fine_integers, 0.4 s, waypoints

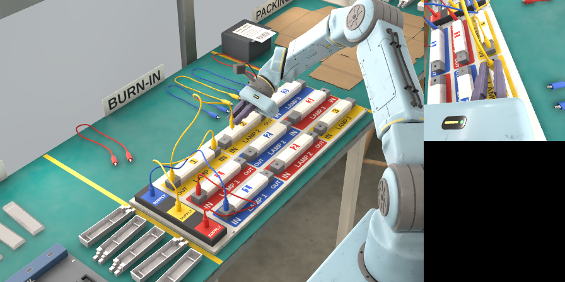R 597 -162 876, 16 89 -42, 98 -18 0, 10. Base. Camera -180 798 1750, 53 -59 -61, -77 -64 -4
59701,-16236,87608,-16767,-14006,-10730,1032,0,0,0

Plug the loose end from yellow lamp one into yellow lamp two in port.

59732,-15127,87308,-16787,-14021,-10705,30,2,5,1
